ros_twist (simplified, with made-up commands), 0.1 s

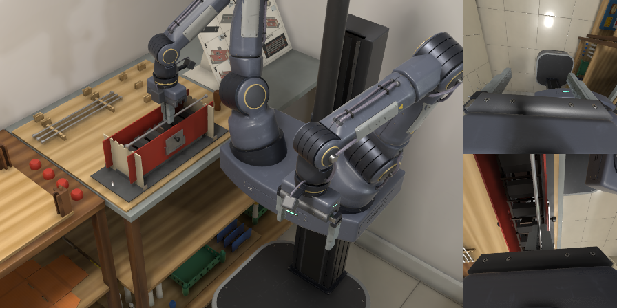R 192 -370 163, 0 0 -100, 1 100 0, 5. L 386 222 276, 0 0 -100, 0 -100 0, 110. Base. Camera 1134 625 1178, -59 -48 -64, -64 77 2

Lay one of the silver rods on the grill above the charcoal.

right_twist: {linear: {x: 0.000, y: 0.000, z: 0.000}, angular: {x: 0.00, y: 0.00, z: 0.00}}
right_gripper: {position: 0.000}
left_twist: {linear: {x: 0.000, y: 0.000, z: 0.000}, angular: {x: 0.00, y: 0.00, z: 0.00}}
left_gripper: {position: 0.110}
cmd_vel: {linear: {x: 0.000, y: 0.000}, angular: {z: 0.00}}
